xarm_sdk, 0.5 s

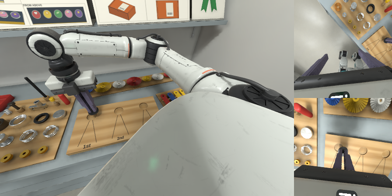R 474 -122 75, -1 -1 -100, -61 -79 1, 8. L 382 198 247, 0 0 -100, 30 -95 0, 128. Base. Head -52 46. Camera 120 -63 414, 43 -55 -72, -78 -62 0
right.set_servo_cartesian([473.5, -121.6, 74.8, 179.2, 0.1, -37.5])
right.set_gripper_position(56)
left.set_servo_cartesian([382.0, 198.4, 247.2, 179.9, 0.2, 17.6])
left.set_gripper_position(850)
base.move(0.0, 0.0, 0.0)
head.move(-51.7, 45.9)

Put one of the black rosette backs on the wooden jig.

right.set_servo_cartesian([487.8, -106.4, 50.1, 179.9, -0.1, -37.4])
right.set_gripper_position(3)
left.set_servo_cartesian([381.8, 198.1, 247.3, 179.8, 0.2, 17.6])
base.move(-0.1, -0.1, 0.0)
head.move(-51.6, 45.8)
